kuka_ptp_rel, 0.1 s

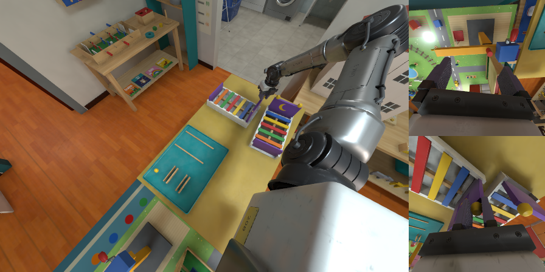R joints 17 104 -73 88 -65 38 20, 208 -719 164, 0 0 -100, -72 -70 -1, 22. L joints 12 78 -10 134 -99 94 29, 349 383 329, 8 -5 -100, -28 -96 2, 94. Torso joints 428. Base. Head -57 64. Camera 194 -51 795, 24 -36 -90, -84 -55 0

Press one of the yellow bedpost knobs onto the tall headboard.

R: PTP_REL {A1 -0.11, A2 -0.24, A3 -0.10, A4 -0.08, A5 -0.08, A6 -0.23, A7 0.06}
R: GRIP(0.2)
L: PTP_REL {A1 -0.19, A2 0.17, A3 0.13, A4 0.00, A5 0.06, A6 -0.14, A7 -0.04}
